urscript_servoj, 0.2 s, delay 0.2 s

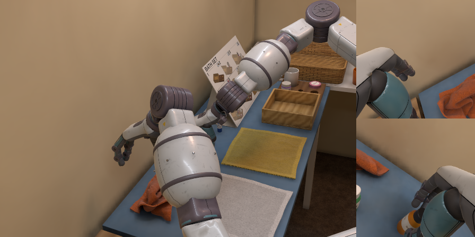R joints -29 140 54 110 64 -54 81, 798 -135 872, 0 0 -100, 100 0 0, 45, tips 21 26 153, 30 91 154, 5 91 154. L joints 109 39 -48 101 52 -98 44, 837 185 1034, 0 0 -100, -100 0 0, 119, tips 22 14 152, 30 -130 154, 6 -130 154. Torso joints 299. Camera 343 943 1693, 38 -77 -50, -91 -40 -8
servoj([-0.4982, 2.4410, 0.9505, 1.9146, 1.1126, -0.9448, 1.4110]) # right
rq_move(159) # right
set_thumb([0.021, 0.026, 0.153]) # right
set_index([0.030, 0.091, 0.154]) # right
set_middle([0.005, 0.091, 0.154]) # right
servoj([1.9013, 0.6750, -0.8340, 1.7542, 0.9071, -1.7157, 0.7618]) # left
rq_move(0) # left
set_thumb([0.022, 0.014, 0.152]) # left
set_index([0.030, -0.130, 0.154]) # left
set_middle([0.006, -0.130, 0.154]) # left
set_torso([0.299])

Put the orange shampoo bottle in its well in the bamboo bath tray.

servoj([-0.5066, 2.4439, 0.9476, 1.9130, 1.1006, -0.9401, 1.4201]) # right
set_thumb([0.021, 0.027, 0.153]) # right
set_index([0.030, 0.090, 0.154]) # right
set_middle([0.005, 0.090, 0.154]) # right
